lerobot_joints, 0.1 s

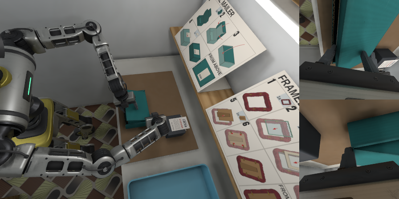R joints 57 17 -53 46 86 -73 -74, 577 -86 74, 2 59 -80, -100 4 1, 0. L joints 88 16 -110 96 70 -55 -9, 458 -24 110, 26 -23 -94, 95 -8 28, 69. Torso joints 451. Base. Camera 409 -361 865, 21 43 -88, 96 -26 10
{"right_j1.pos": 57.5, "right_j2.pos": 17.1, "right_j3.pos": -53.4, "right_j4.pos": 46.0, "right_j5.pos": 85.9, "right_j6.pos": -73.0, "right_j7.pos": -74.1, "right_grip.pos": 0, "left_j1.pos": 87.8, "left_j2.pos": 16.0, "left_j3.pos": -110.1, "left_j4.pos": 95.5, "left_j5.pos": 70.2, "left_j6.pos": -54.6, "left_j7.pos": -8.8, "left_grip.pos": 63, "t1.pos": 451.4, "forward.pos": 0.0, "left.pos": 0.0, "turn_left.pos": 0.0}

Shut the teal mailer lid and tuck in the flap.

{"right_j1.pos": 57.4, "right_j2.pos": 17.2, "right_j3.pos": -53.4, "right_j4.pos": 46.1, "right_j5.pos": 85.9, "right_j6.pos": -73.0, "right_j7.pos": -74.1, "right_grip.pos": 0, "left_j1.pos": 87.1, "left_j2.pos": 15.1, "left_j3.pos": -107.5, "left_j4.pos": 89.8, "left_j5.pos": 83.2, "left_j6.pos": -58.2, "left_j7.pos": -18.1, "left_grip.pos": 65, "t1.pos": 451.2, "forward.pos": 0.0, "left.pos": 0.0, "turn_left.pos": 0.0}
